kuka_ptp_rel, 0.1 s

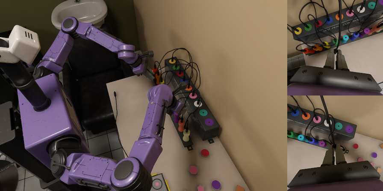R joints 129 48 57 110 66 74 22, 574 -197 207, 51 1 -86, 27 -95 15, 11. L joints 120 37 68 107 70 70 13, 562 76 203, 48 -18 -86, -59 -79 -16, 11. Torso joints 753. Base. Camera 240 -655 1006, 22 60 -77, 89 -45 -10

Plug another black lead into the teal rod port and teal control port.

R: PTP_REL {A1 -2.96, A2 -1.07, A3 0.67, A4 -3.22, A5 -2.70, A6 -3.92, A7 4.94}
R: GRIP(0.0)
L: PTP_REL {A1 -3.10, A2 -2.53, A3 0.73, A4 -2.02, A5 -5.10, A6 -2.34, A7 7.35}
L: GRIP(0.0)
